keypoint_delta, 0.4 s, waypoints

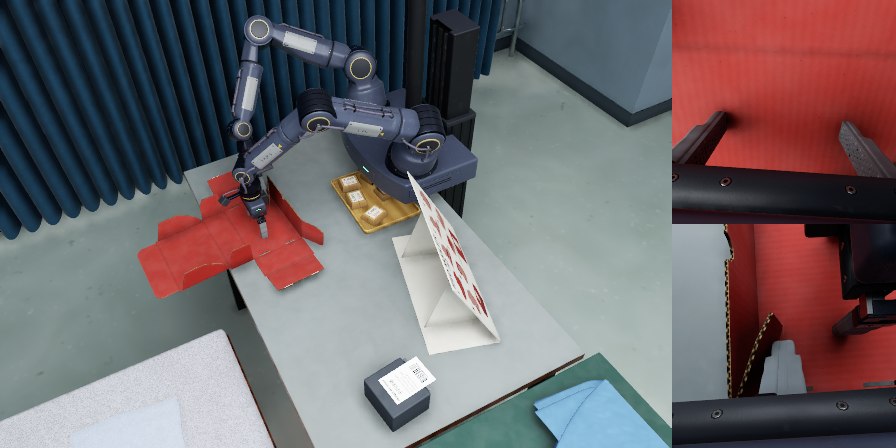R -311 1316 1418, 26 85 -46, -87 0 -50, 0. L -327 1337 1312, -1 100 0, -46 0 89, 109. Base. Camera 2132, -4 72 69, 100 6 0

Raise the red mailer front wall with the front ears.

R463499522504499503496499498 L501510503503502501502497491
